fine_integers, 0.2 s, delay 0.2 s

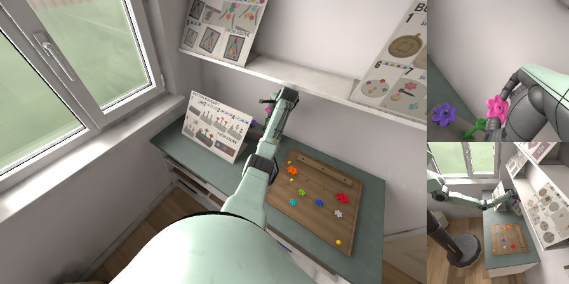R 830 -335 1034, 17 -4 -99, 95 -26 17, 22, tips 23 28 128, 23 84 130, 8 54 76, -13 51 68. Base. Camera 107 0 1618, 64 0 -77, 0 -100 0
82991,-33480,103378,23896,18215,1618,2208,2278,2774,12846,2252,8430,13004,821,5355,7630,-1340,5066,6751,0,0,0

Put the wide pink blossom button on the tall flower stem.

82942,-33598,99504,24233,18585,1033,687,2312,3368,12662,2350,7746,12806,822,5357,7621,-1338,5070,6742,0,1,0
